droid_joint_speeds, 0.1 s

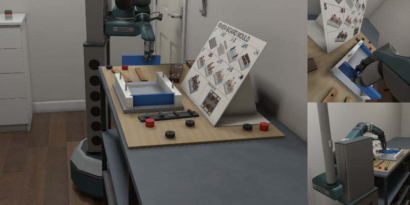R joints 80 56 55 33 -5, 209 -742 997, -5 0 -100, 25 -97 -2, 5, tips 16 35 124, 22 55 126, 4 54 125. Torso joints 655. Base. Camera 264 -2430 1405, -1 94 -34, 100 2 2

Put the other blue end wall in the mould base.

[0.03, 0.42, -0.64, 0.24, -0.08, 1.00, 0.000, 0.000, 0.000, 0.000, 0.000, 0.000, 0.000, 0.000, 0.000, 0.000, 0.000, 0.000, 0.00]
